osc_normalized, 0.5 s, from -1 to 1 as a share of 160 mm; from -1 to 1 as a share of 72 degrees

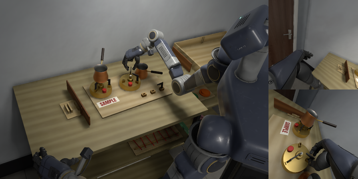R 544 -447 102, 2 1 -100, 93 36 2, 17, tips 15 31 124, 23 63 125, 6 63 125, -10 40 66, -22 39 59. L 521 311 268, 31 -72 -62, -95 -24 -20, 96, tips 15 12 123, 21 -106 124, 4 -106 125, -13 -107 122, -28 -104 102. Base. Camera 160 736 1052, 21 -72 -67, -93 -35 8

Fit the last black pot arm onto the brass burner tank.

[-0.086, 0.010, 0.160, 0.014, 0.013, 0.204, 0.60, 0.000, 0.000, 0.000, 0.000, 0.006, 0.000, 0.000, 0.013, 0.001, 0.000, 0.000, 0.000, 0.000, 0.000, 0.000, 0.000, 0.000, 0.000, 0.000, 0.000, 0.000, -1.00, 0.000, 0.000, 0.000, 0.000, 0.000, 0.000, 0.000, 0.000, 0.000, 0.000, 0.000, 0.000, 0.000, 0.000, 0.000, 0.000, 0.000, 0.000]
